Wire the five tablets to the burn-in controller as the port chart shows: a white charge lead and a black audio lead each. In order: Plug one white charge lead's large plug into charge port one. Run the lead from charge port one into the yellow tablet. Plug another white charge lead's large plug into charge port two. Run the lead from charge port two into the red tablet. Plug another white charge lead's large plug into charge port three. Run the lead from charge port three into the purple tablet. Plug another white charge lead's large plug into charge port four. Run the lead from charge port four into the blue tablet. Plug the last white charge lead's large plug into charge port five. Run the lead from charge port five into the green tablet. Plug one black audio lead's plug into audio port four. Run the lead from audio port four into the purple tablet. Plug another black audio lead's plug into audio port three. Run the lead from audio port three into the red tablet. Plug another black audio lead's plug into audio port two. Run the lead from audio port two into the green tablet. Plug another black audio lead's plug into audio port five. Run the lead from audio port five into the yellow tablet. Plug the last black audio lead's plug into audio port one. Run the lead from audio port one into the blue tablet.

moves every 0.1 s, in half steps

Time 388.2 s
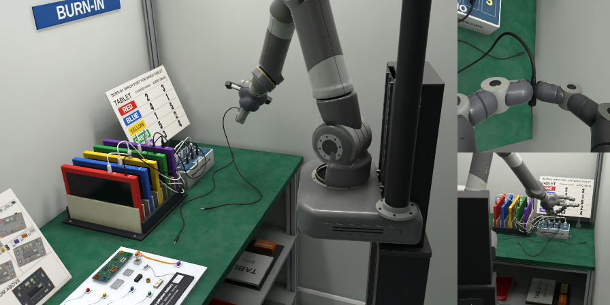C525 R499647665467561572535437570000t500487658i530596676m500510661r470608670e541529550

R439548536517488538500
R437550541513482543500
R432554544509474546500
R436556543502470549500
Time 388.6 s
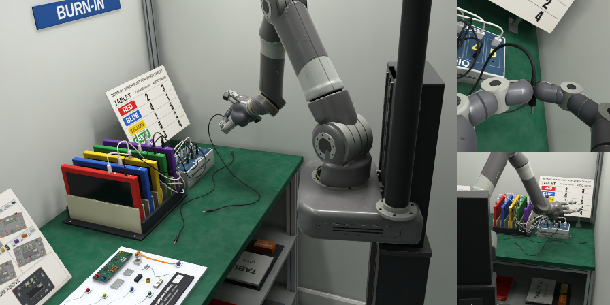C525 R484658674440541569543444571000t500487658i530596676m500510661r470608670e531542573

R443556542495470549500
R449554537491470550500
R452552534487468549500
R456552534484470545500
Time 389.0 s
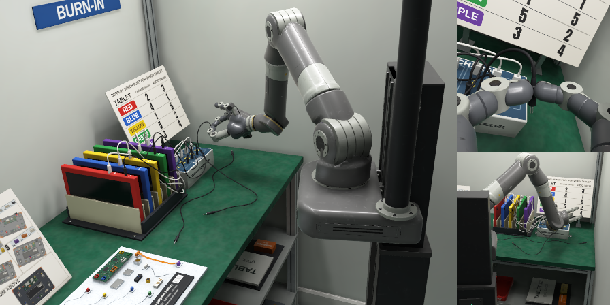C525 R471669682416520550542467585000t500487658i530596676m500510661r470608670e535564601

R459554532480472544500
R462554529480474540500e531628574
R468554525480478533500
R473546518483484526500
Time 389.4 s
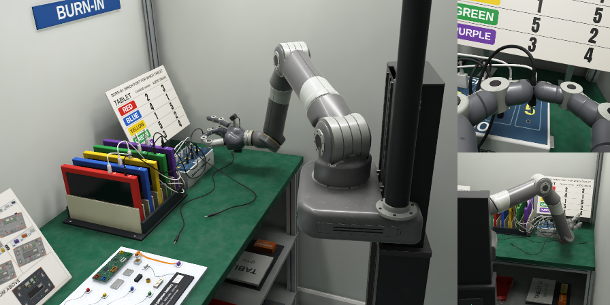C525 R463679687406503533533489594000t500487658i530596676m500510661r470608670e542591617

R483536513488490517500
R489524507494494511500
hold
hold
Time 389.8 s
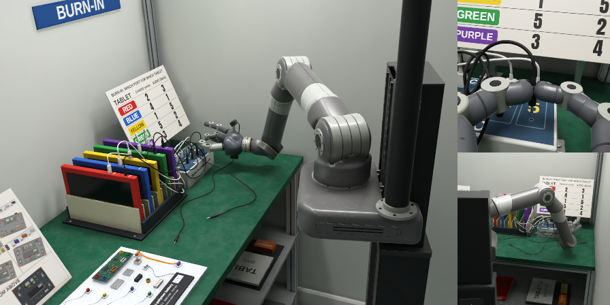C525 R460684688404496528528498596000t500487658i530596676m500510661r470608670e544603621

hold
hold
hold
R500500500
